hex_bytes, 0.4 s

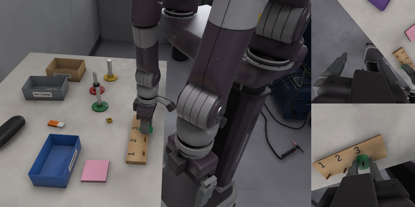R -9 634 630, 0 100 1, 25 0 97, 35. L 82 469 297, 0 100 0, -56 0 83, 94. Base. Camera 1465, 2 64 77, 100 -4 0

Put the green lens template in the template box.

81680F5B9800800800B53800800800800800800000800800800
